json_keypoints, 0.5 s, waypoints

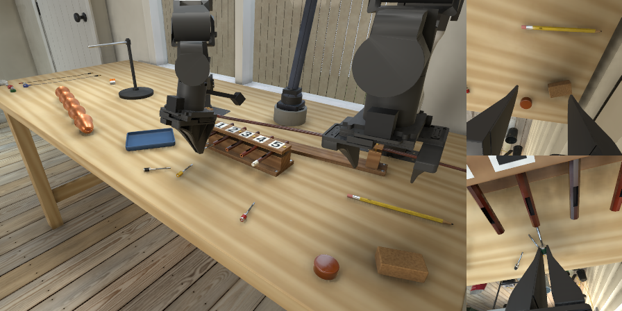R 378 -61 852, 25 -3 -97, 15 99 1, 7. L 399 299 928, -1 6 -100, 10 99 6, 75. Camera 830 306 1152, -74 -46 -48, -53 85 0
{"right": {"points": [348.2, -57.2, 968.1, 376.2, -74.6, 851.9, 380.3, -47.6, 852.0]}, "left": {"points": [400.0, 292.0, 1047.6, 404.0, 346.4, 930.6, 394.7, 252.0, 925.0]}}

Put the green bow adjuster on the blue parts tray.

{"right": {"points": [370.2, -61.0, 967.3, 397.4, -74.8, 850.8, 400.4, -55.0, 850.9]}}
